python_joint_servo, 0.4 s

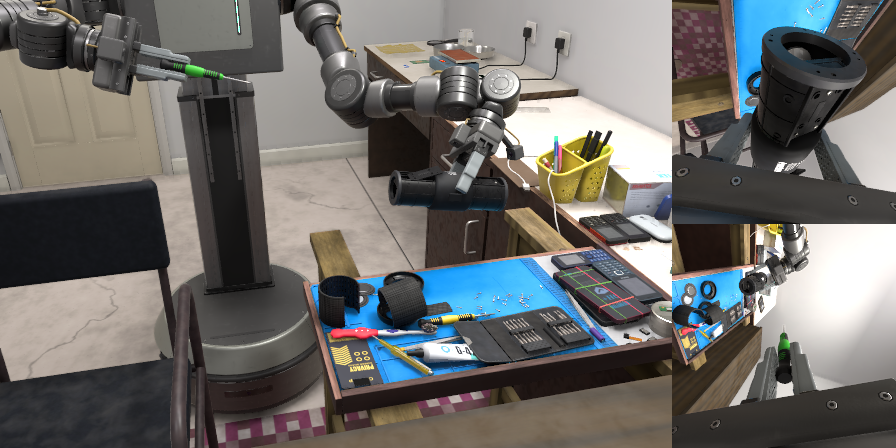R joints 93 35 -91 86 -15 27 -29, 653 -30 409, 18 95 -23, -37 29 89, 16. L joints 57 2 54 67 19 -110 -154, 688 421 170, 49 -57 -66, 83 7 55, 69. Torso joints 692. Camera 1620 47 611, -88 15 -46, 18 98 -3
right.servo_j([1.616, 0.606, -1.580, 1.510, -0.266, 0.470, -0.508])
right.gripper.move(0.016)
left.servo_j([0.997, 0.037, 0.946, 1.177, 0.338, -1.914, -2.685])
left.gripper.move(0.069)
torso.move(0.692)

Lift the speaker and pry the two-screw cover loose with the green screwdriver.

right.servo_j([1.607, 0.611, -1.574, 1.513, -0.256, 0.473, -0.507])
right.gripper.move(0.000)
left.servo_j([1.149, 0.281, 1.026, 0.689, 0.150, -1.780, -2.676])
left.gripper.move(0.050)
torso.move(0.693)
